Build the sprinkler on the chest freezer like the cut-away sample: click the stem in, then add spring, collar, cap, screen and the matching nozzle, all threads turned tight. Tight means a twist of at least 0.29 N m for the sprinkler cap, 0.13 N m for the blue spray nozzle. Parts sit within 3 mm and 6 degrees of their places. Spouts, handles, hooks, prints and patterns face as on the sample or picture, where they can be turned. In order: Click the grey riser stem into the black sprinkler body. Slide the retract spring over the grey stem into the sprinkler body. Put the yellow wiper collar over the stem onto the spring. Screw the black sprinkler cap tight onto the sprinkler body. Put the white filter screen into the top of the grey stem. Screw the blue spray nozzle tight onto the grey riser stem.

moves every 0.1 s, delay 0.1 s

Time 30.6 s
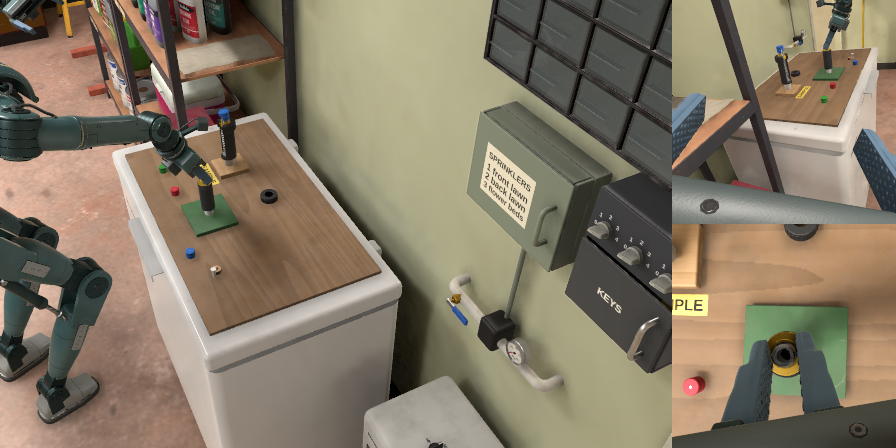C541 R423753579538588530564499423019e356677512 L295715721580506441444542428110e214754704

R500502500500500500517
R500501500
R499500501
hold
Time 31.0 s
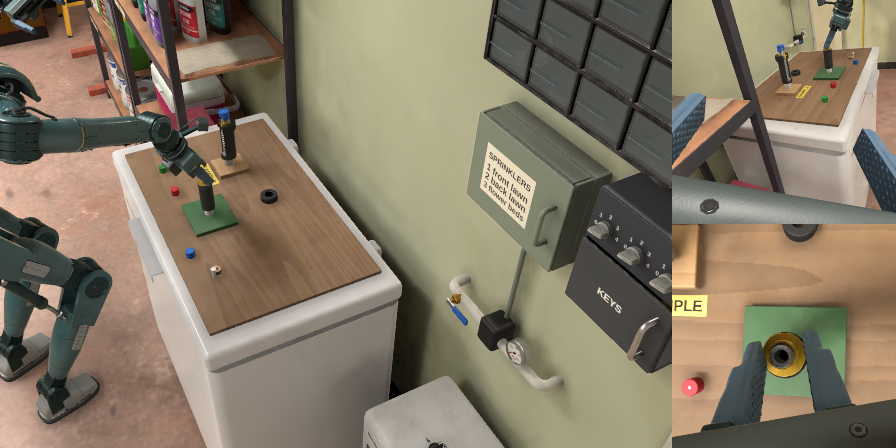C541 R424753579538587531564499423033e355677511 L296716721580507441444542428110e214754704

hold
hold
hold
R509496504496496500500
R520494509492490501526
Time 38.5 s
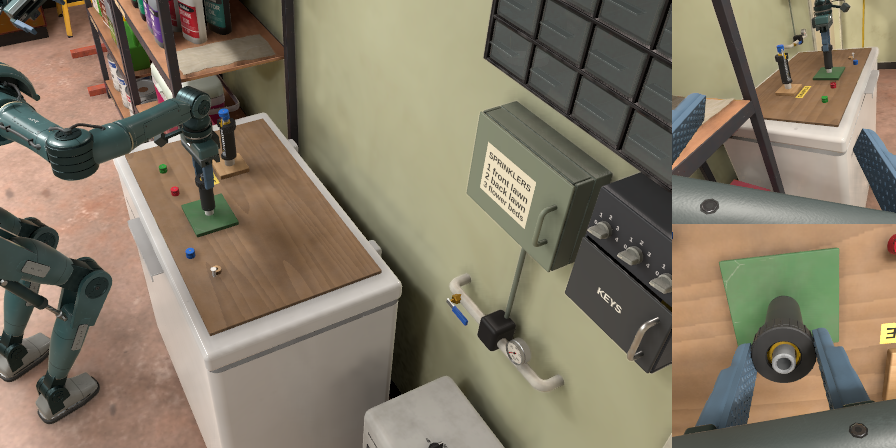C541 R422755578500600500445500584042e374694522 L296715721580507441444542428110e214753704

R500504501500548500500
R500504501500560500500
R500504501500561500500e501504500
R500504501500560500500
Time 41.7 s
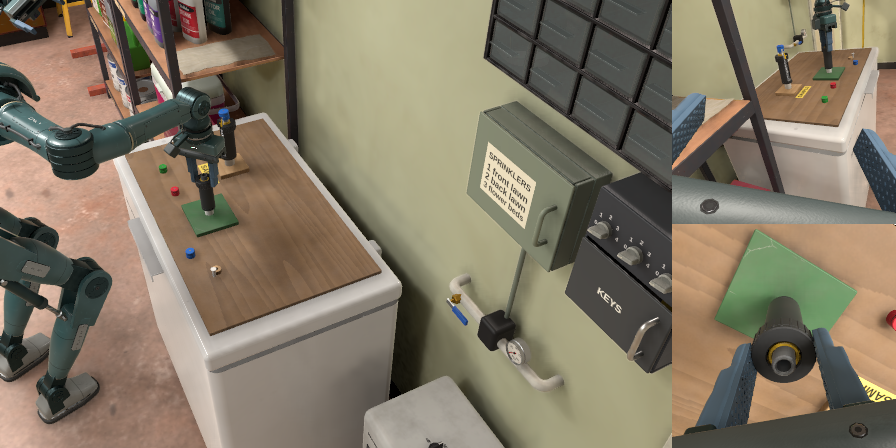C541 R422756578500600500407500536046e374694522 L296715721580507441444542428110e214753704

R500499500500456500500
R500499500500445500500
R500500500500443500500
R500500500501443500500
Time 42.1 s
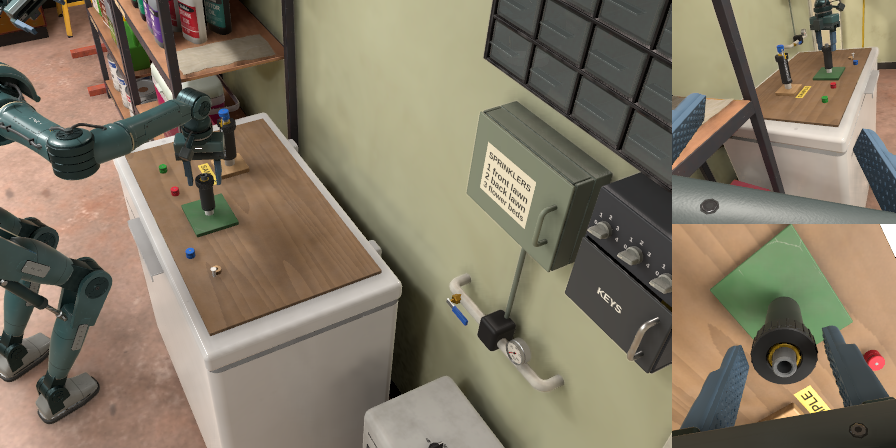C541 R422756578500600500401500484056e374694522 L296715721580507441444542428110e214753704

R500499500501443500500
R500499500500443500500e500504499
R500500500500443500500
R500500501500443500500
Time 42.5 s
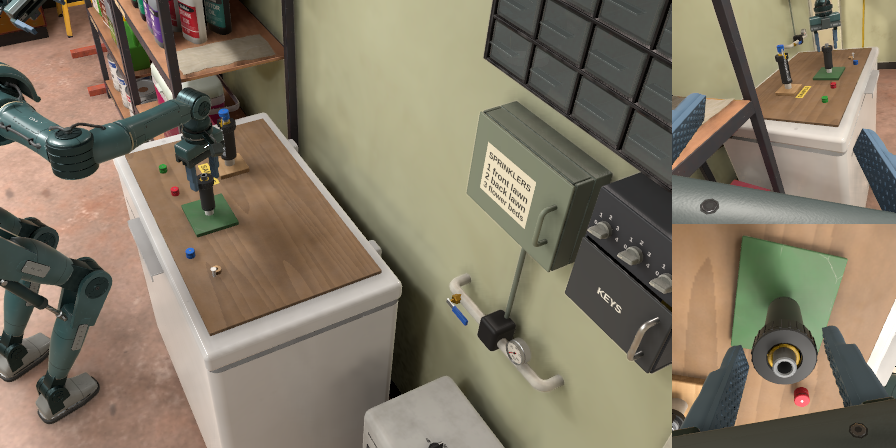C541 R422756578500600500445500416056e374694522 L296715721580507441444542428110e214753704

R500500500500443500500
R500500500500443500500
R500500500500443500500
R500500500500442500500
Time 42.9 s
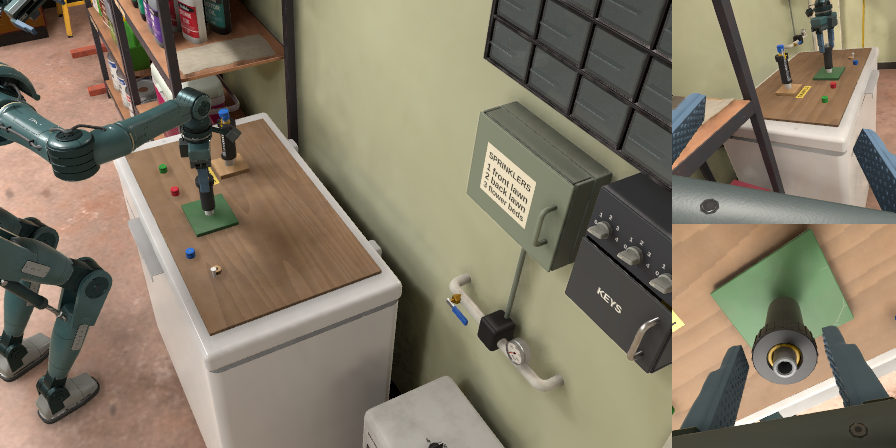C541 R422756578500600500525500403056e374695522 L296715721580507441444542428110e214753704

R500500500500443500500
R500500500500443500500
R500500500500443500500
R500500500500443500500
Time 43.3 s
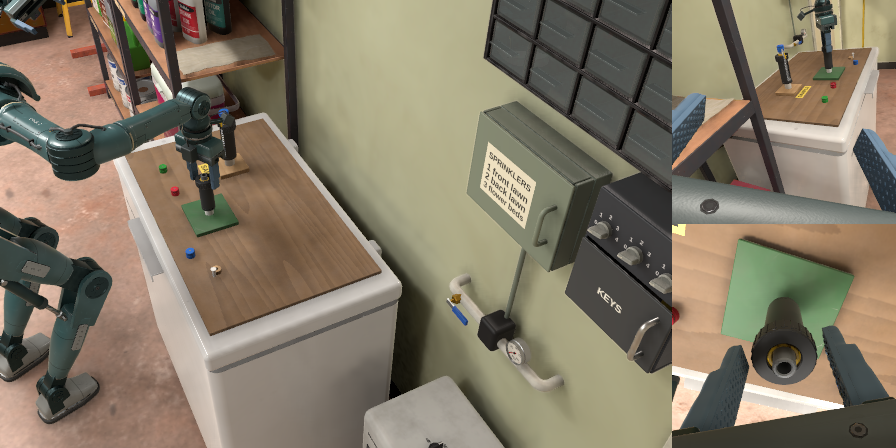C541 R422756578501600500588499453056e374694522 L296715721580507441444542428110e214753704

R500500500500443500500
R500500500500443501500
R500500500500443501500
R500500500500443500500
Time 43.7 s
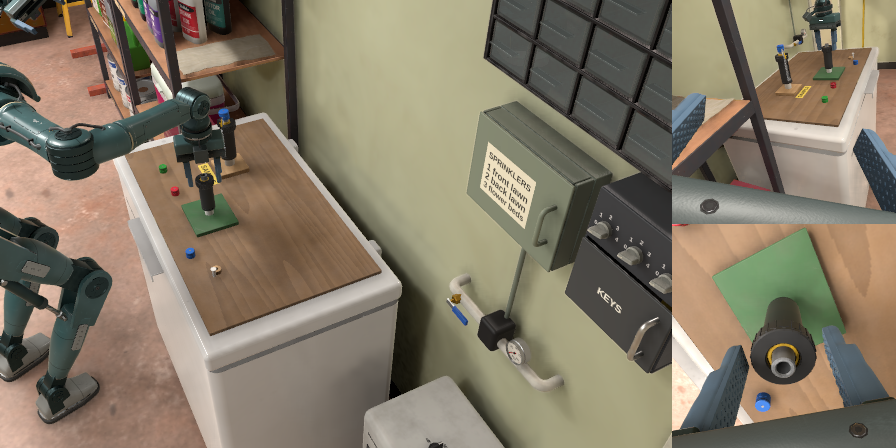C541 R422756578501600500594499533056e374694522 L296715721580507441444542428110e214753704

R500500500500442500500e500503499
R500500500500442500500
R501500500500447500500
R500500500500466500500
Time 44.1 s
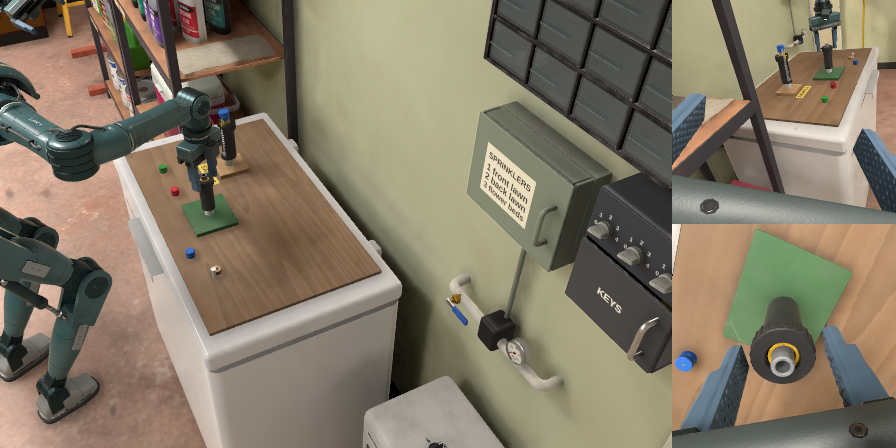C541 R422755579501600500538500592056e374695522 L296715721580507441444542428110e214753704

R500500500500487500460
R500500500500498500460
R500500500500500500460
R500500500500500500460
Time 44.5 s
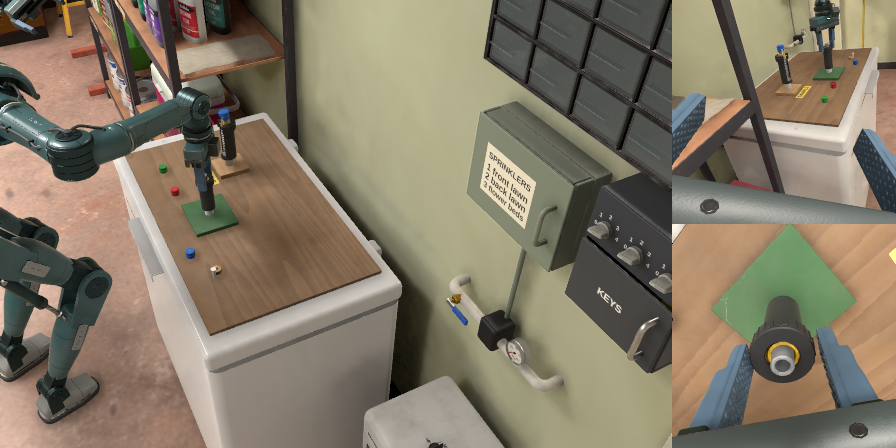C541 R422756578501600500509500600044e374694522 L296715721580507441444542428110e214753704

R500500501500502500490
R500501501500508500490
R500502501500518500490
R500502501500535500500
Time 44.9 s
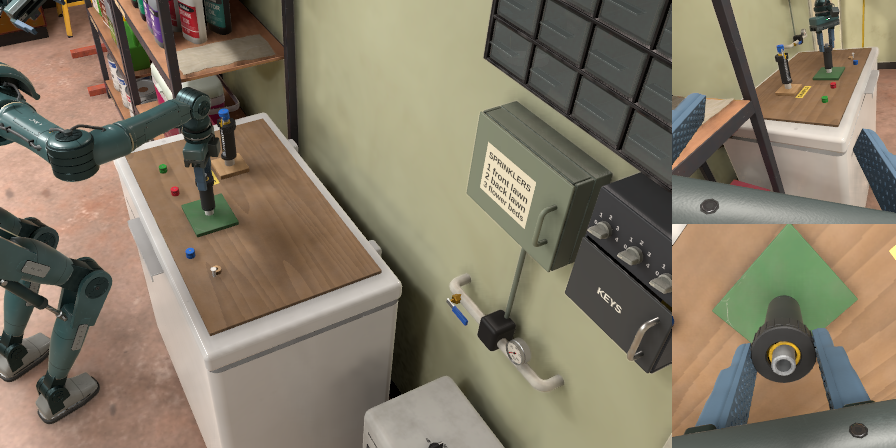C541 R422756578501600500513500599042e374695522 L296715721580507441444542428110e214753704

R500502501500551500500
R500502501500559500500
R500502501500561500500
R500502501500561500500
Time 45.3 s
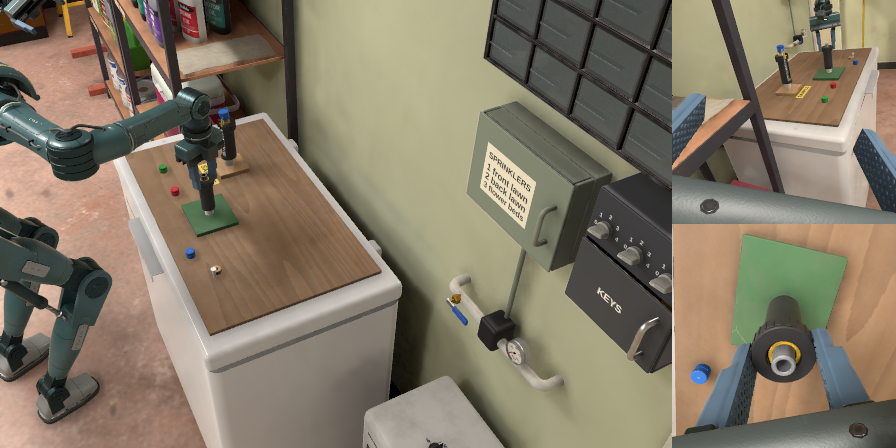C541 R422756578500600500571500571042e374694522 L296715721580507441444542428110e214753704

R500502501500561500500
R500502501500561500500
R501502501500561500500
R501503501500562500500
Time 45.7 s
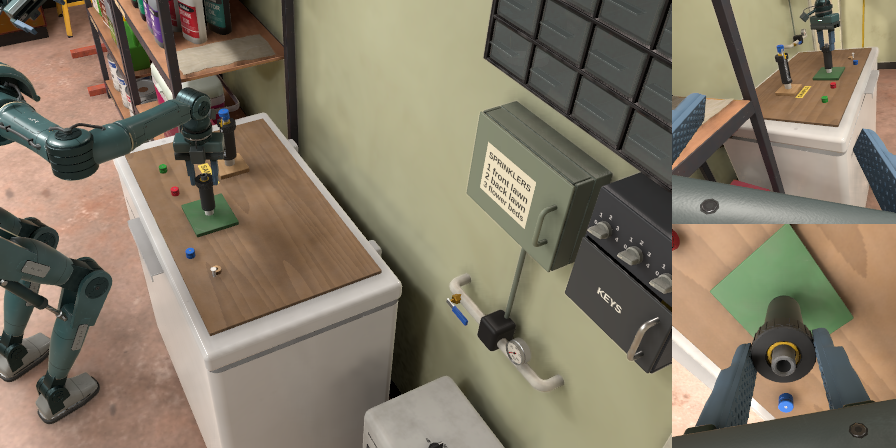C541 R422756578500600500600500491042e374694522 L296715721580507441444542428110e214753704

R501503501500562500500e501504500
R501503501500561500500
R501503501500561500500
R501503501500561500500
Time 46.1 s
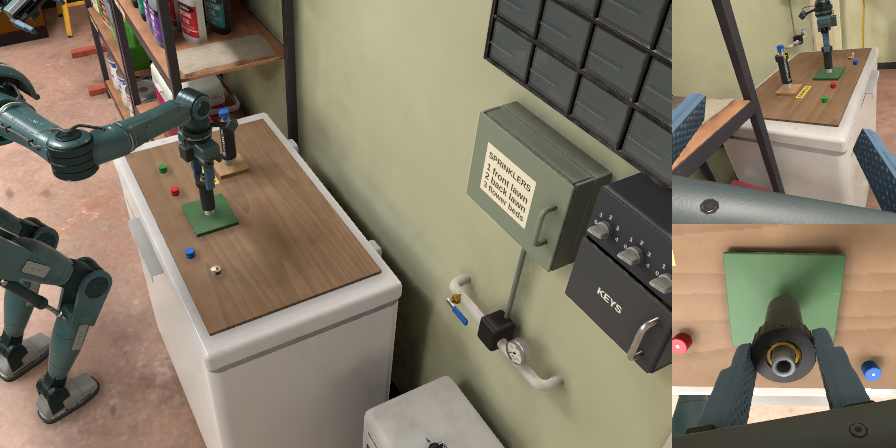C541 R422756578500600500556500417042e374695522 L296715721580507441444542428110e214753704

R501503501500561500500
R501503500500561500500
R501503500500561500500
R501503500500562500500
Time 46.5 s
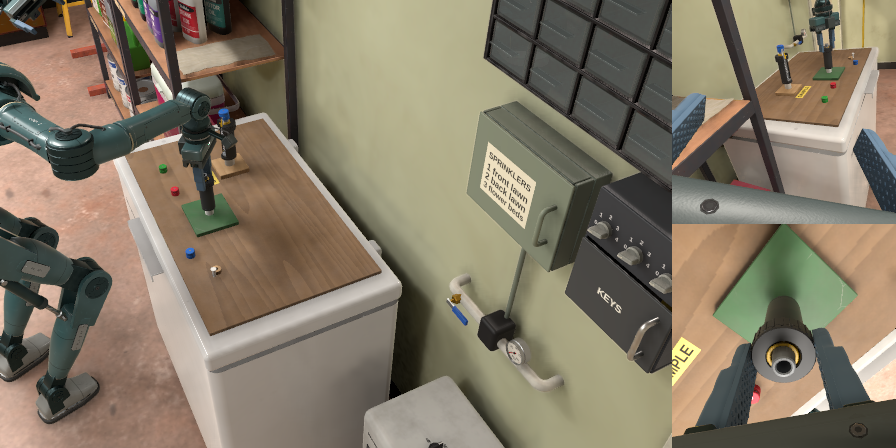C541 R422756578500600500472500404042e374694522 L296715721580507441444542428110e214753704

R501503500500562500500
R501503500499561500500
R501503500499561500500
R501503500500561500500
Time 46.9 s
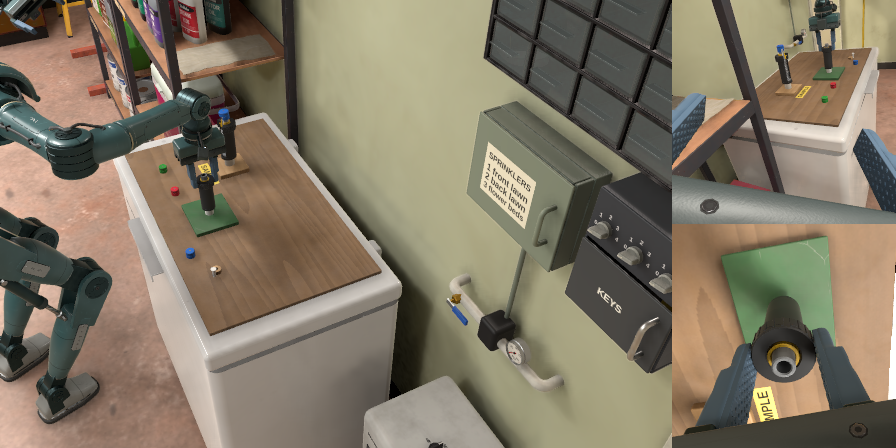C541 R422756579500600500408500461042e374694522 L296715721580507441444542428110e214753704

R501503500500557500500
R500503499500537500500e500504499
R500503500500515500500
hold
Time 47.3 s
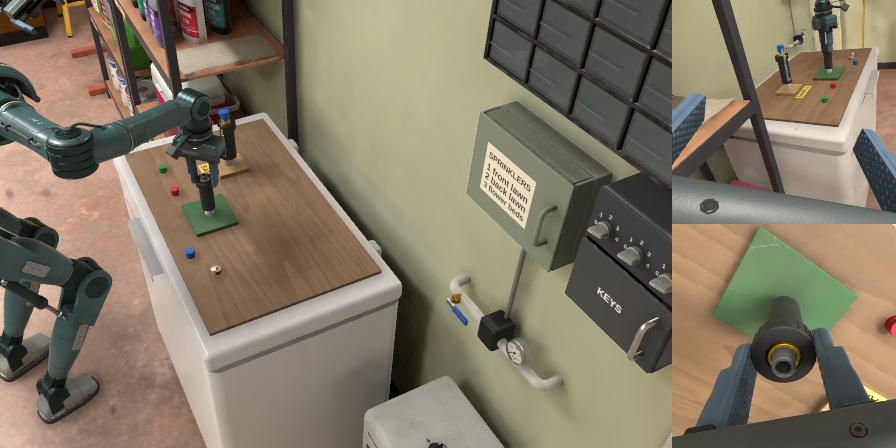C541 R422756579501600501406500533042e374694522 L296715721580507441444542428110e214753704

hold
R500503500500500500514
R500502500
hold
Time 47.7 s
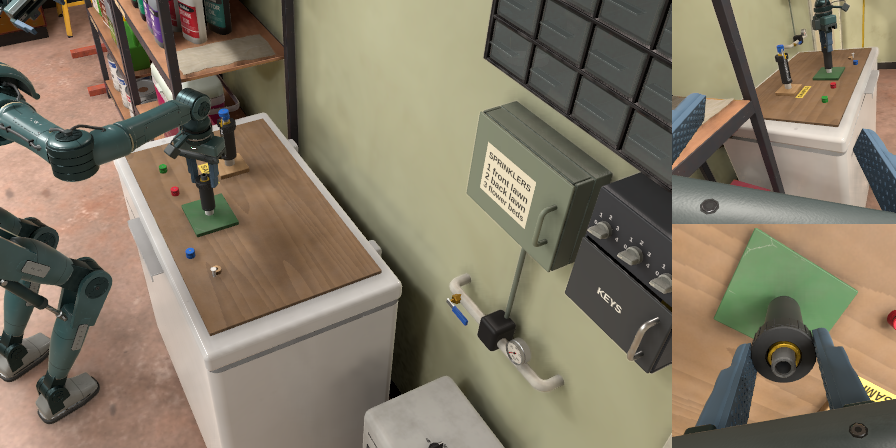C541 R422756579500600501407500536045e374695522 L296715721580507441444542428110e214753704

hold
R500500499500496500500
R500500499500476500500
R500500500500453500500
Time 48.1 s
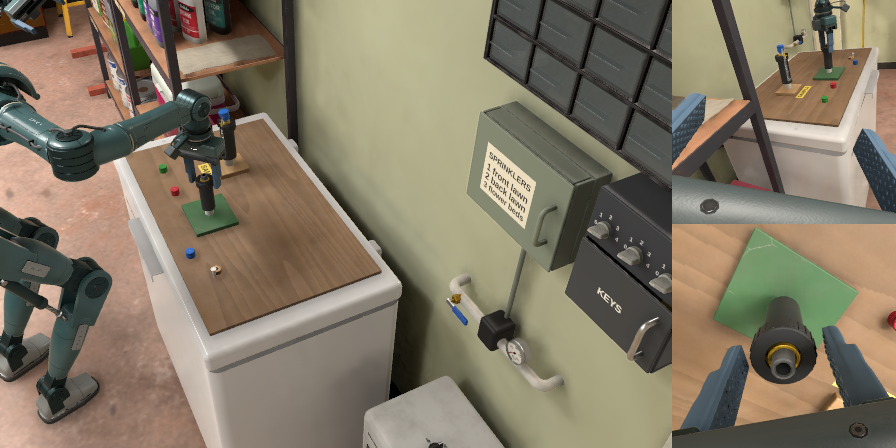C541 R422756579500600501406500534056e374695522 L296715721580507441444542428110e214753704

R500500500500442500500
R500500500500440500500
R500500500500439500500
R501499500500439500500
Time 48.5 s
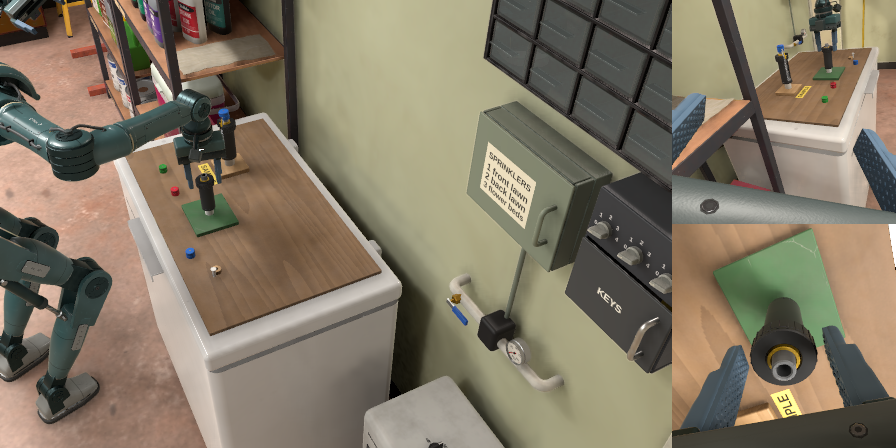C541 R422757578500600501408500460056e374694522 L296715721580507441444542428110e214753704

R501500500500439500500
R500500500500439500500
R500500500500440500500
R500500500500440500500
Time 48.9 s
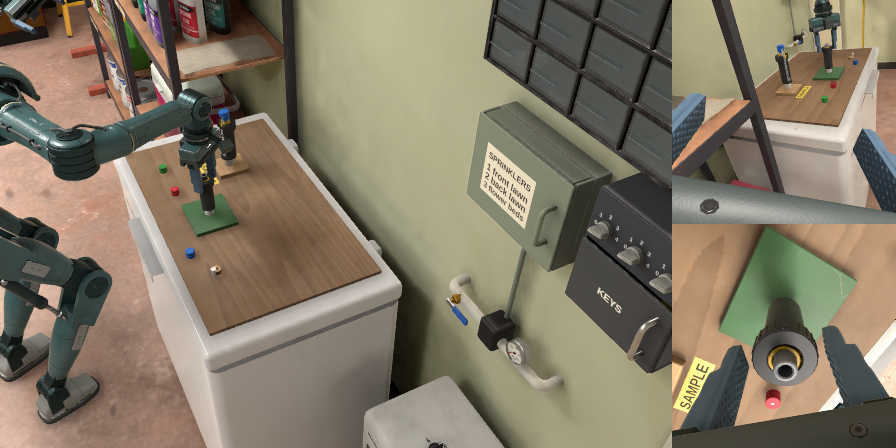C541 R422756578500600500473500404056e374694522 L296715721580507441444542428110e214753704

R500500500500439500500
R500500500500439500500
R500500500500439500500
R500500500501439500500
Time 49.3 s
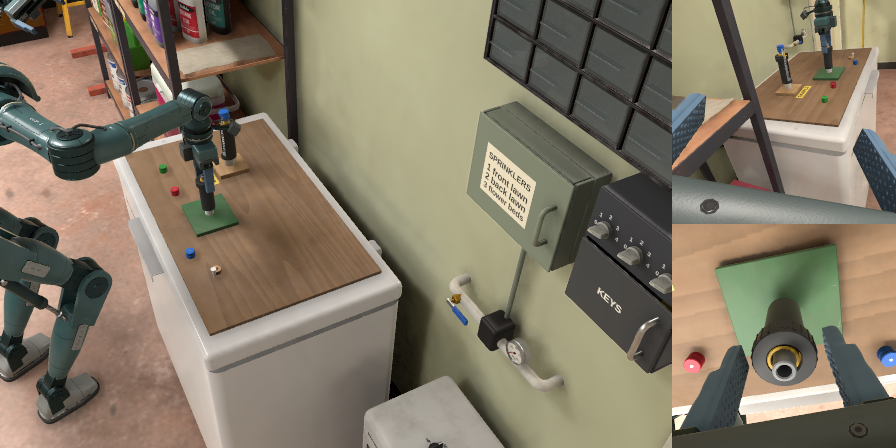C541 R422756578500600500557500418056e374694522 L296715721580507441444542428110e214753704

R500500500501439500500
R500500500500440500500e500503499
R500500500500440500500
R500499500500439500500
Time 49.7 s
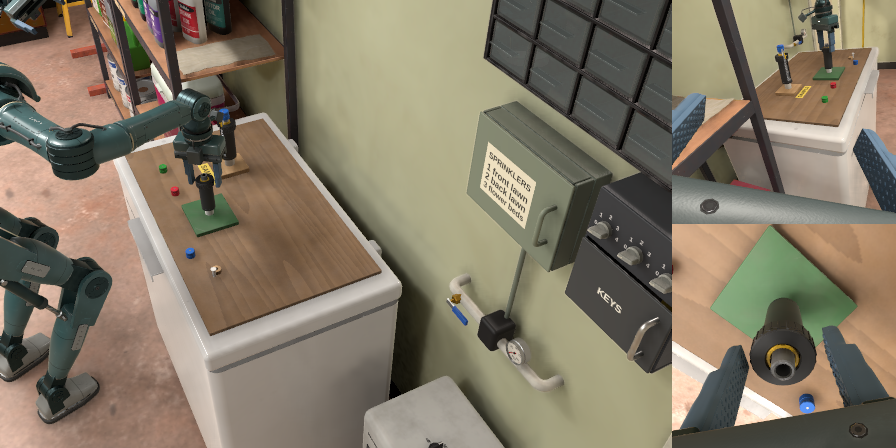C541 R422756578500600500600500492056e374694522 L296715721580507441444542428110e214753704

R499500500500439500500
R500500500500439500500
R500500500500439500500
R500500500500444500500
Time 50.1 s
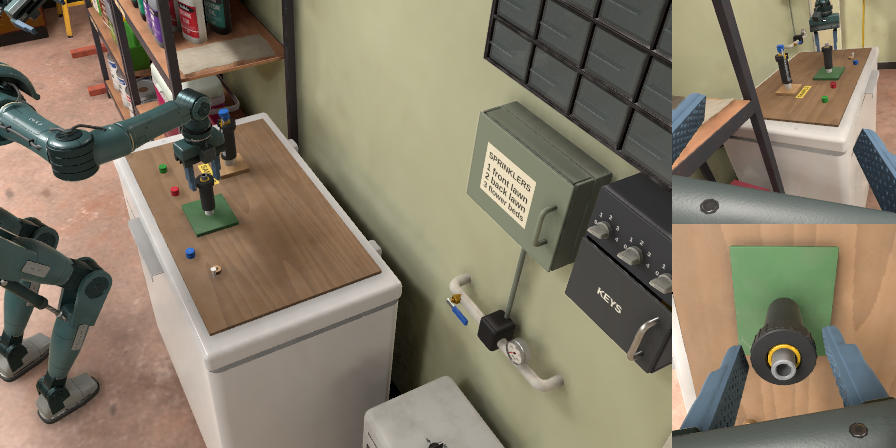C541 R422756578500600500569500572056e374694522 L296715721580507441444542428110e214753704

R500500500500464500500
R500500500500486500460
R500500500500498500460
R500500500500500500460
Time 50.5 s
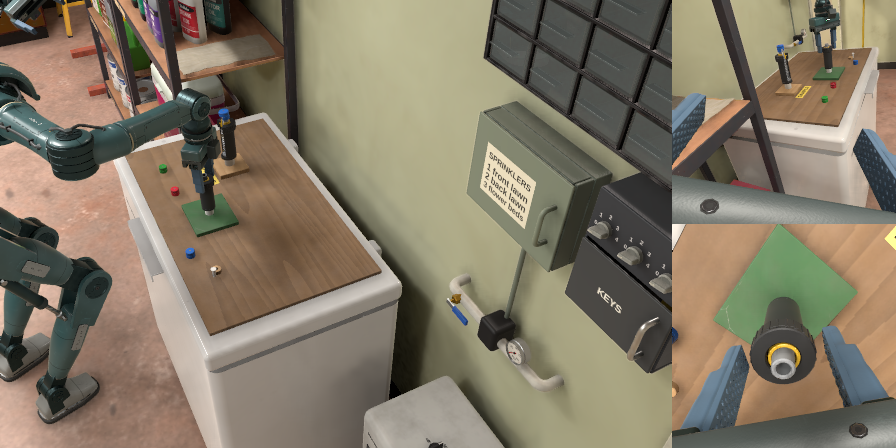C541 R422756578501600500522500598052e374694522 L296715721580507441444542428110e214753704

R500500500500500500460
R500500500500502500490
R500501500500508500490
R500502500500517500490
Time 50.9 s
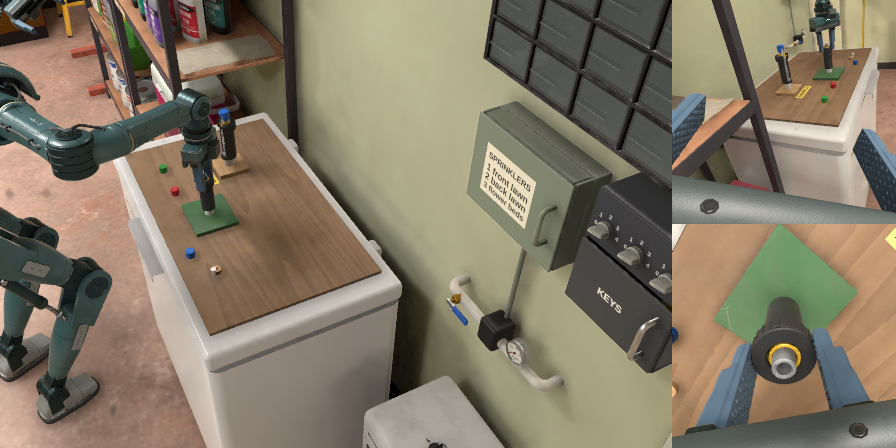C541 R422756578501600500523500597042e374694522 L296715721580507441444542428110e214753704

R500502500500534500500
R500502500500550500500
R500502500500558500500
R500502500500559500500
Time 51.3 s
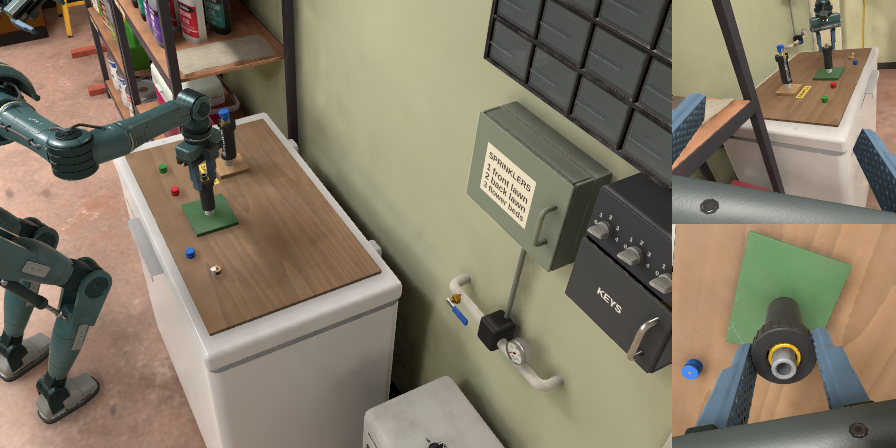C541 R422756578501600500564500577042e374694522 L296715721580507441444542428110e214753704

R500502501500559500500
R500502501500560500500e500504499
R500502500500560500500
R500502500500559500500
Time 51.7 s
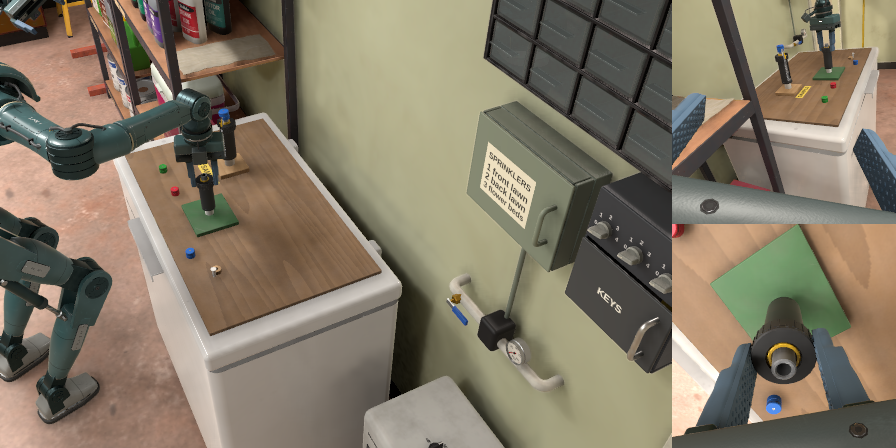C541 R422756578500600500600500502042e374694522 L296715721580507441444542428110e214753704

R500502500500559500500
R501502501500559500500
R501502501500559500500
R501502500500560500500
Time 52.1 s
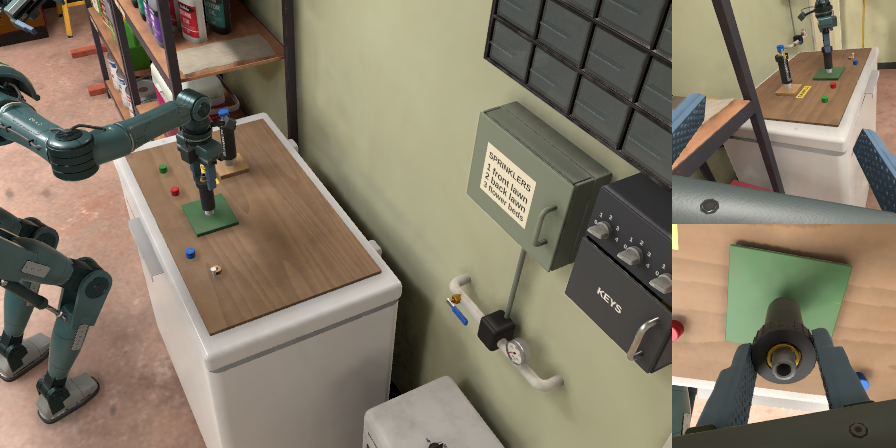C541 R422756578500600500568500426042e374694522 L296715721580507441444542428110e214753704

R501502500500560500500
R501503500500560500500
R501503500500559500500
R501503500500559500500
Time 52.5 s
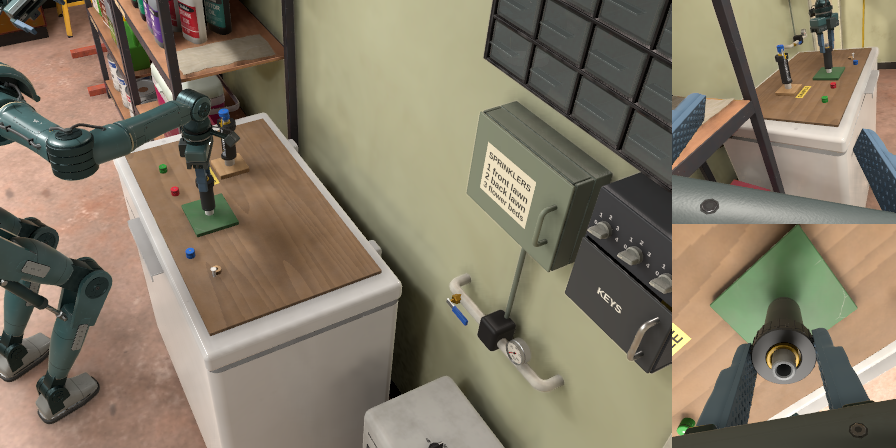C541 R422757578500600500488500401042e374694522 L296715721580507441444542428110e214753704

R501503500500560500500
R501503500500560500500
R501503500500559500500
R501503500500559500500e501504500
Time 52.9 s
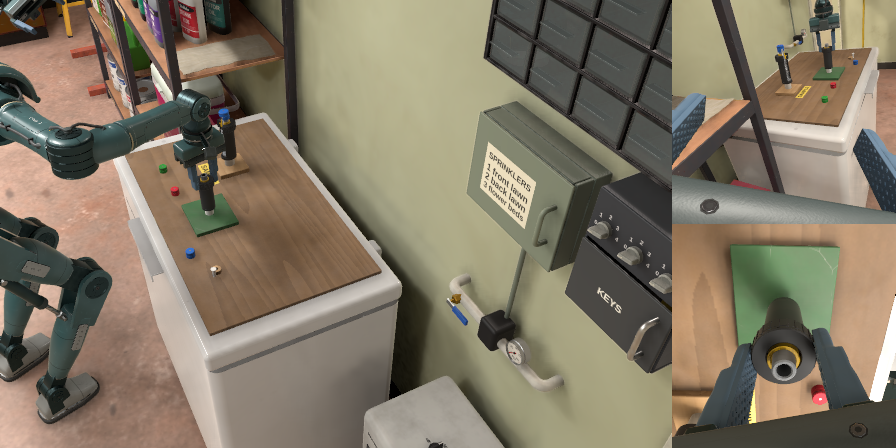C541 R422757578500600500417500444042e374694522 L296715721580507441444542428110e214753704

R500503500500560500500
R500503500500556500500
R500503500500535500500
R500503500500514500500
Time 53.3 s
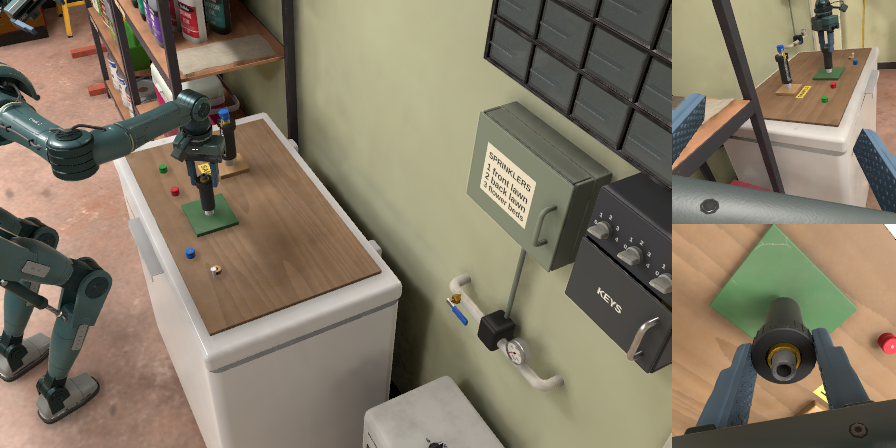C541 R422757578500600500403500524042e374694522 L296715721580507441444542428110e214753704

hold
hold
R500502500500500500514
hold
